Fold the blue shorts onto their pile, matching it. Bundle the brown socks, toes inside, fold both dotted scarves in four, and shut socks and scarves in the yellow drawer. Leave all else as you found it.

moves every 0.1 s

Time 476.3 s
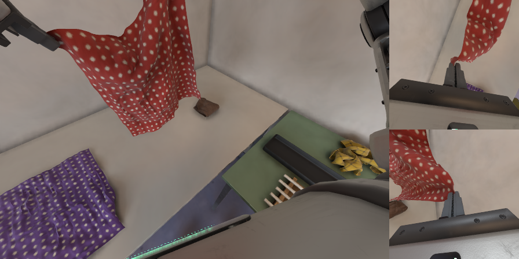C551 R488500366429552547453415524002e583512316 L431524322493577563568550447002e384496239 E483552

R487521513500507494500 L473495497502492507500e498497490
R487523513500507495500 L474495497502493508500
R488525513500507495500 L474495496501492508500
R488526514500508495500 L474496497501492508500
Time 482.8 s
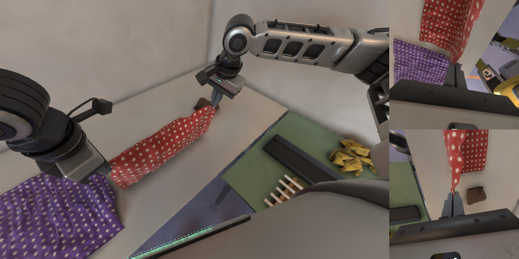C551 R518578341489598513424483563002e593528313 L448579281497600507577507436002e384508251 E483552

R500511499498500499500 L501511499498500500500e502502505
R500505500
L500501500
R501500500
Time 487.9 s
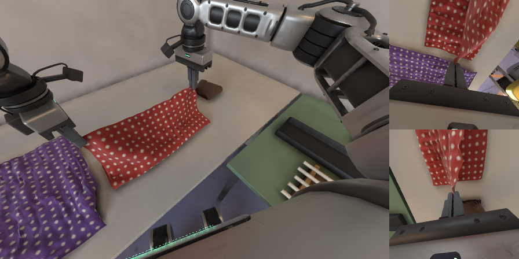C551 R500571356500600500423500564002e564523323 L430571295503600496576495436002e381508244 E483552

Re498504500 Le500505499
L500501500
hold
hold
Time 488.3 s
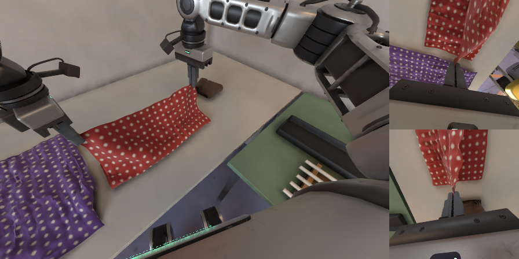C551 R500569356500600500423500564002e564522323 L430569295503600496576495436002e381508244 E483552

hold
R498503503 L498503502
R495506505 L495506505499500499500
R491510508 L492510508498500498500
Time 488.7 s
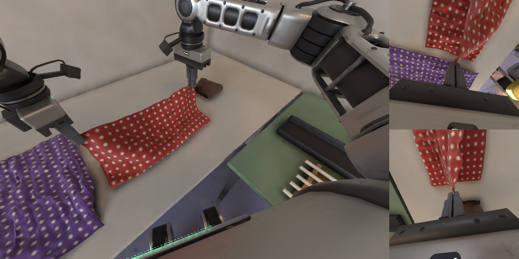C551 R498571358500600500423500564002e563522324 L429571297504600495576494436002e381508244 E483552

R489513511 L489513509498500498500
R488516512501500500500 L488515511498500498500
R487517512 L487517512498500498500
R487518512 L487518511498500498500
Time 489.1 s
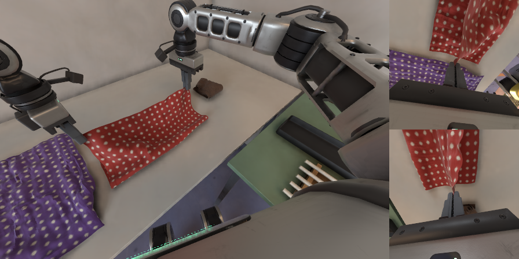C551 R494576362500600501423499564002e556525324 L424577301506599492576490436002e381512246 E483552

R488519511501499501500 L488518510498500498500
R488519510 L489519510497500497500
R489520510501500501500 L490520510497500497500
R490521510 L490521509497500498500
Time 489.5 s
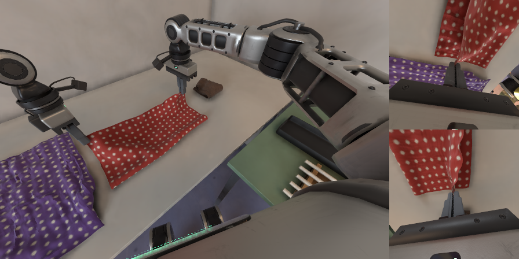C551 R488586368498600502423498564002e548530324 L419586306511599488576484437002e381516249 E483552

R491521509 L491521508497500498500
R491521508501500500500 L491521507497500497500
R491522507 L492521507498500497500
R493520506501500501500 L493520506498500498500
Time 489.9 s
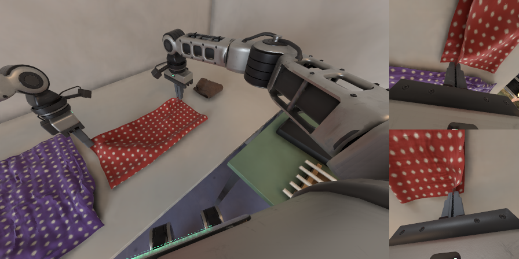C551 R484595371498600502423497563002e541534323 L415595309515598483575478437002e382522253 E483552

R494517505501500501500 L495517504498500499500e504507508
R496512504 L497513503498500499500e504503507
R497509502 L498508502499500499500
L499504501
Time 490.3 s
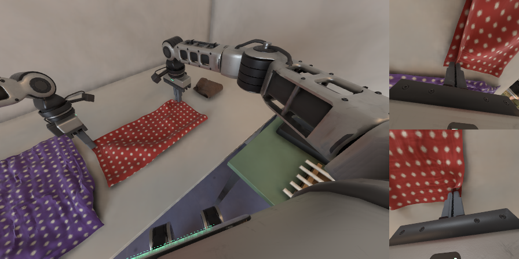C551 R483600372497600503423496563002e537537322 L414599310516597481575476438002e384523255 E483552

hold
hold
hold
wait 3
R500501500500500500524 L500503500500500500524
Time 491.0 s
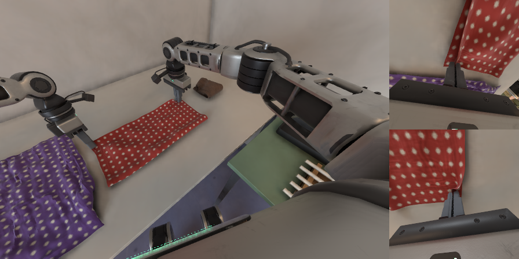C551 R483600372497600503423496563004e537537322 L414599310516597481574475438002e384523256 E483552

hold
hold
L500499500
hold
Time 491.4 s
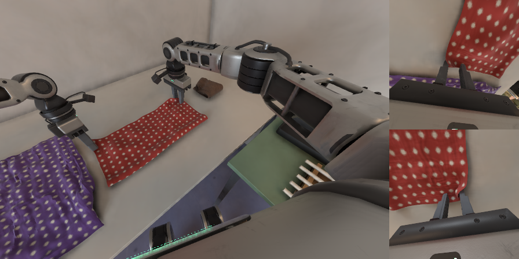C551 R483600372497600503423496563026e537537322 L414600310516597481574475438026e384524256 E483552

hold
hold
R500497501 L500497500
R499493502 L499492501
R498488502 L499487501
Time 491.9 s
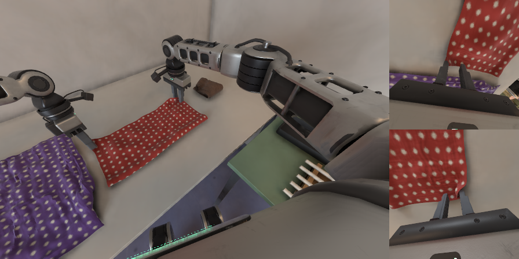C551 R483598373497600503423496564026e537537322 L413598310516597481574476438026e384523255 E483552

R498485501 L499484501
R499483501 L499484501
R500484500500502500503 L499486501500501500503
R499486496500508500500e504490502 L499490501502508500500
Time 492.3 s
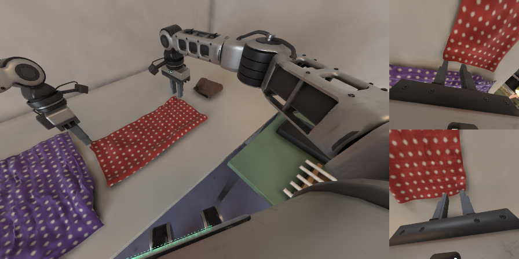C551 R482591373497600503425496566029e537534322 L413591311516597481573476436029e383521254 E483552

R498488491499514500504e506489502 L499493500504515501503
R496489484499518500500e509494502 L499494500505518502500
R494489476499519500503e511496503 L499495500505518502500
R492490469499518499500e511495502 L499496500505518501500
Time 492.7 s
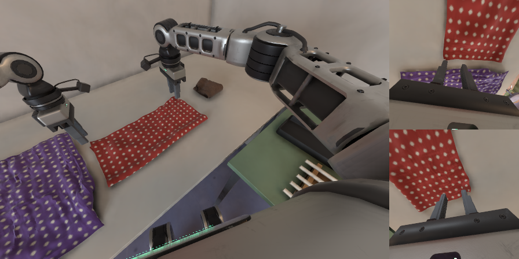C551 R480586364498600503444497583034e541530323 L412589311509598485554483418032e383519253 E483552

R490490465499518499503e510494501 L498496500505518501505
R489491461498519500500e508495501 L499496500506518501500
R488492458498519500503 L500497499506518501503
R486493457499519500500 L499498499505518502500
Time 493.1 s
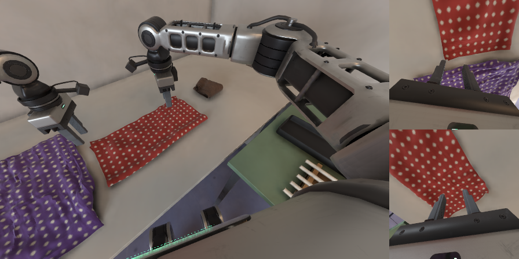C551 R475582347499600502469498595040e544528324 L412587311504600492530491405040e382518251 E483552

R485494457499519499500 L499498500505518502503
R485495458498518500500 L500498501505518501500e498497495
R485496460498518500504 L500499500505518501500
R485498463499518500500 L500500500504518501500
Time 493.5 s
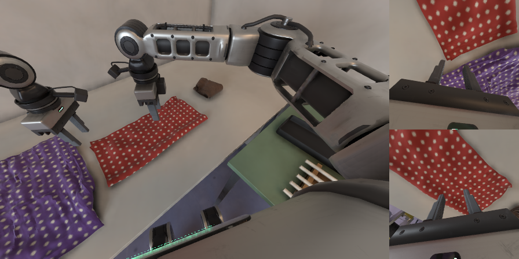C551 R469581332500600501492499600044e541528323 L412587311501600497507497400043e381518248 E483552

R484500466499518499500 L500500500503518500503
R483502469499518500500 L501501500502517500500
R483503470499518500503e482499496 L501502500502517500500
R483505470500518500500e482499495 L501503499501517500500
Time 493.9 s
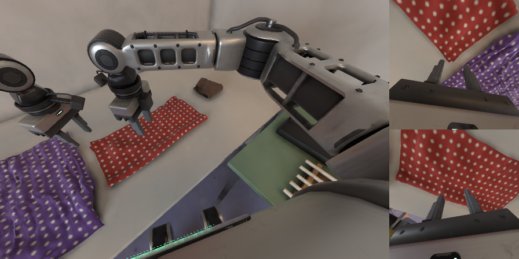C551 R461582316501600500522500598047e534528322 L412587311501600501477502403046e380519247 E483552

R482506470500518500500e480501494 L500503499501517499500
R482508469500517500500 L501504500501517499500
R482508470500517500500 L501505500501517500504
R481510470500517500500 L501506500501517500500e500499500
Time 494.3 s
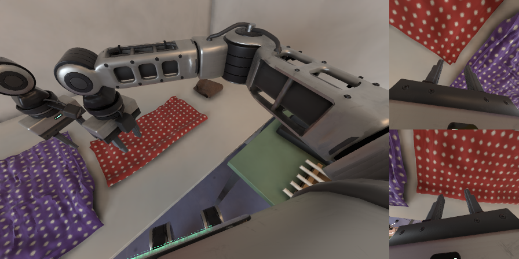C551 R454584303501600500546500589047e525529319 L413589311502600502453503412050e379520246 E483552

R480512471500518500504 L501507500501517499500
R479514471500518500500 L501507500501517499500
R479514471500517501500 L501507500501516500500
R481513474500515501500 L501507500501514500500
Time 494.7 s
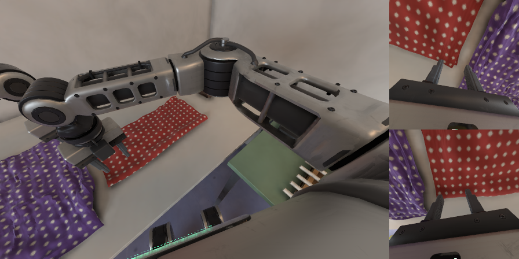C551 R445590290500600500567500574051e514532313 L413592310503600503433504426050e379521246 E483552

R484512479500513500500 L501506500501512500503
R488509485500509500500 L501505501501509500500
R492506490500506500500 L501504500500506500500
R496503495 L501502500500503500500
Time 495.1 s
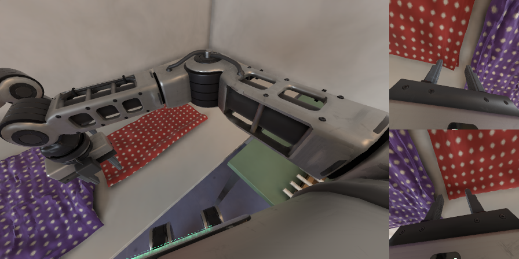C551 R440594284501600500576499565051e508535308 L413594311504600503424505435053e379522246 E483552

L500500500
hold
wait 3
R500502500 L500502501500500500497
R500505499500500500495 L501505501500500500493
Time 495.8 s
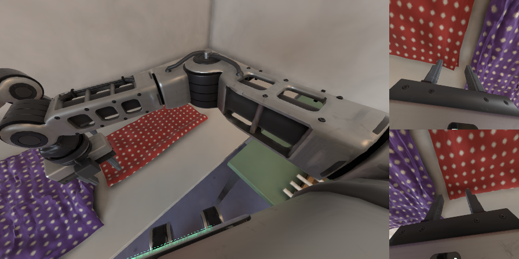C551 R440594284501600500576499565051e507535308 L413594311504600504424505435050e379522247 E483552

R500508497501500499500 L501509502
R500511496501500498496 L501511503500500500496
R500512497501500498500 L501512502
R500512499501500499500 L501512501
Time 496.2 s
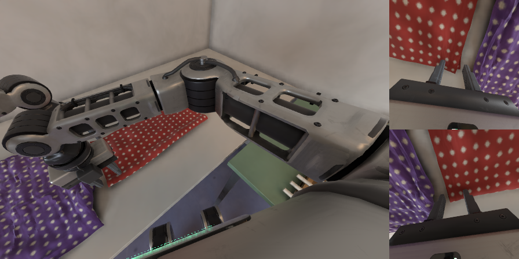C551 R440599283503600501576497565042e506537306 L414599312504600503424505435042e380524248 E483552

R500510500 L501510500
R500508500 L500508500
R500506500e498499499 L500506500
R500504500 L500504501
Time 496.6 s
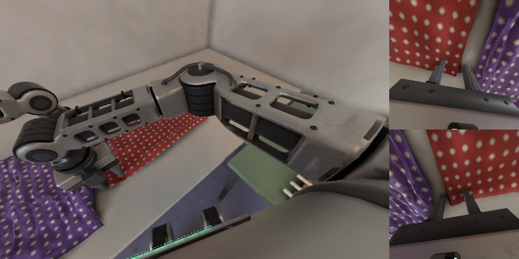C551 R440602283503600502576496565042e506539306 L414602312504600503424505435042e380525249 E483552

R500502500
hold
hold
R500502500500500499492 L501502501500500499492
